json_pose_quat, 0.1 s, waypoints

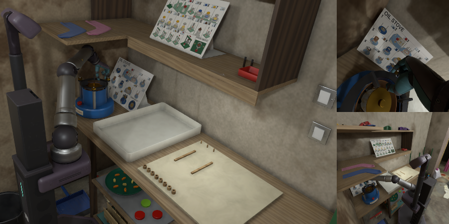R 556 511 220, 0 0 -100, 100 5 0, 22, tips 15 21 124, 16 72 126, 7 44 75, -10 40 66, -21 39 60. Base. Camera -425 -1172 1008, 62 64 -46, 75 -66 9
{"arm": {"position": [0.556, 0.511, 0.220], "rotation": [0.000, 0.687, 0.726, -0.002], "gripper": 0.022, "thumb": [0.015, 0.021, 0.124], "index": [0.016, 0.072, 0.126], "middle": [0.007, 0.044, 0.075], "ring": [-0.010, 0.040, 0.066], "little": [-0.021, 0.039, 0.060]}, "base": [0.000, 0.000, 0.000]}

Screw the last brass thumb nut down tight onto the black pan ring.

{"arm": {"position": [0.566, 0.512, 0.218], "rotation": [0.001, 0.688, 0.726, -0.002], "gripper": 0.026, "index": [0.015, 0.079, 0.126], "ring": [-0.010, 0.041, 0.065], "little": [-0.021, 0.039, 0.059]}, "base": [0.000, -0.001, -0.001]}
